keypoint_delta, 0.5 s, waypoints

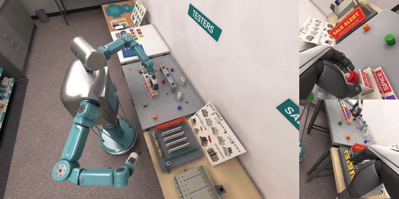R -116 927 166, 0 100 0, 43 0 91, 96, tips 15 -12 123, 21 106 124, 4 106 125. L 19 1014 830, 0 100 0, -56 -1 83, 35, tips 15 -21 124, 24 -72 125, 6 -72 125. Base. Camera 1114, -2 83 56, 100 2 0

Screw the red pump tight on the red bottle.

R500500500500500500500500500 L500500499474500475524500525t500500500i500500500m500500500
